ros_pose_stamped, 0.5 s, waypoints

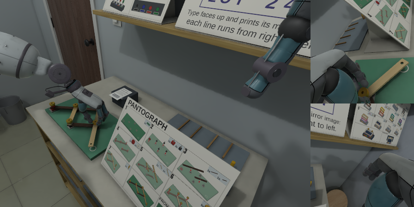R 590 -99 522, 0 -1 -100, 87 -50 0, 119, tips 21 -14 152, 30 130 154, 6 130 155. L 458 506 69, 0 0 -100, -80 60 0, 21, tips 21 -37 153, 34 -78 154, 9 -80 154. Base. Camera 334 -136 609, 48 66 -58, 83 -56 6
right_pose: {position: {x: 0.5904, y: -0.0989, z: 0.5216}, orientation: {x: 0.866, y: 0.500, z: -0.003, w: 0.002}}
right_gripper: {position: 0.1190}
right_thumb: {thumb_x: 0.0213, thumb_y: -0.0136, thumb_z: 0.1519}
right_index: {index_x: 0.0299, index_y: 0.1296, index_z: 0.1536}
right_middle: {middle_x: 0.0058, middle_y: 0.1303, middle_z: 0.1545}
left_pose: {position: {x: 0.4577, y: 0.5057, z: 0.0687}, orientation: {x: 0.446, y: -0.895, z: 0.002, w: 0.001}}
left_gripper: {position: 0.0213}
left_thumb: {thumb_x: 0.0213, thumb_y: -0.0369, thumb_z: 0.1531}
left_index: {index_x: 0.0335, index_y: -0.0775, index_z: 0.1544}
left_middle: {middle_x: 0.0090, middle_y: -0.0797, middle_z: 0.1541}
base: {forward: 0.0000, left: 0.0000, turn_left: 0.000}

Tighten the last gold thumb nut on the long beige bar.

right_pose: {position: {x: 0.5903, y: -0.0988, z: 0.5216}, orientation: {x: 0.866, y: 0.500, z: -0.003, w: 0.002}}
right_thumb: {thumb_x: 0.0212, thumb_y: -0.0135, thumb_z: 0.1519}
left_pose: {position: {x: 0.4571, y: 0.5061, z: 0.0686}, orientation: {x: 0.396, y: -0.918, z: -0.001, w: 0.002}}
left_gripper: {position: 0.0031}
left_thumb: {thumb_x: 0.0221, thumb_y: -0.0470, thumb_z: 0.1509}
left_index: {index_x: 0.0325, index_y: -0.0718, index_z: 0.1535}
left_middle: {middle_x: 0.0090, middle_y: -0.0748, middle_z: 0.1530}
base: {forward: 0.0000, left: -0.0001, turn_left: 0.000}
